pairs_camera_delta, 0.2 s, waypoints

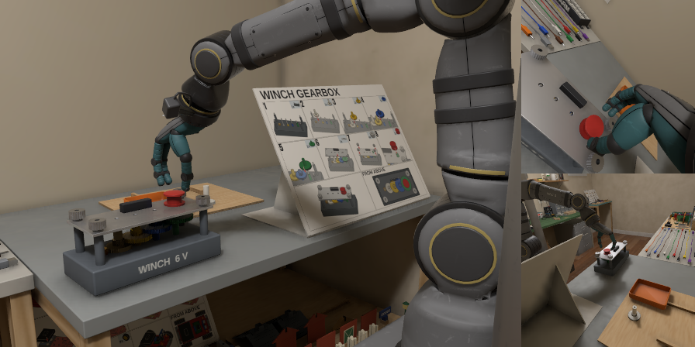R -137 12 750, 1 98 21, -69 -14 71, 46, tips 13 10 104, 20 68 106, 5 69 105. Base. Camera 290, -1 -98 -20

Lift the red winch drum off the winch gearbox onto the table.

position x=+0 y=+17 z=+2 rotation rx=-0.1 ry=+0.4 rz=+0.2 grip=-4 thumb thumb_x=+0 thumb_y=+3 thumb_z=+0 index index_x=+0 index_y=-3 index_z=+0 middle middle_x=+0 middle_y=-3 middle_z=+0 | base forward=+0 left=+0 turn_left=+0.0
